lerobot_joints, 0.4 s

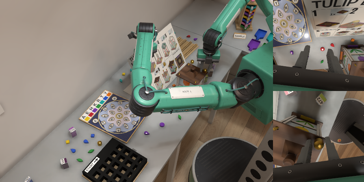R joints 117 2 -105 114 -69 68 147, 364 94 178, 0 -1 -100, -67 -74 1, 31. L joints 117 70 -103 111 -77 99 45, 504 396 261, -1 1 -100, 7 -100 -1, 40. Torso joints 586. Base. Camera -318 1025 1176, 56 -39 -73, -58 -82 -1
{"right_j1.pos": 117.1, "right_j2.pos": 1.9, "right_j3.pos": -105.1, "right_j4.pos": 114.2, "right_j5.pos": -69.2, "right_j6.pos": 68.0, "right_j7.pos": 146.9, "right_grip.pos": 28, "left_j1.pos": 116.9, "left_j2.pos": 69.6, "left_j3.pos": -102.8, "left_j4.pos": 110.8, "left_j5.pos": -77.1, "left_j6.pos": 98.8, "left_j7.pos": 45.2, "left_grip.pos": 36, "t1.pos": 586.3, "forward.pos": 0.0, "left.pos": 0.0, "turn_left.pos": 0.0}

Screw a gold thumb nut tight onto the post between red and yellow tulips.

{"right_j1.pos": 111.1, "right_j2.pos": 3.0, "right_j3.pos": -100.2, "right_j4.pos": 114.5, "right_j5.pos": -74.2, "right_j6.pos": 74.3, "right_j7.pos": 96.1, "right_grip.pos": 28, "left_j1.pos": 116.9, "left_j2.pos": 69.7, "left_j3.pos": -102.9, "left_j4.pos": 110.8, "left_j5.pos": -77.1, "left_j6.pos": 98.8, "left_j7.pos": 45.2, "left_grip.pos": 36, "t1.pos": 586.5, "forward.pos": 0.0, "left.pos": 0.0, "turn_left.pos": 0.0}
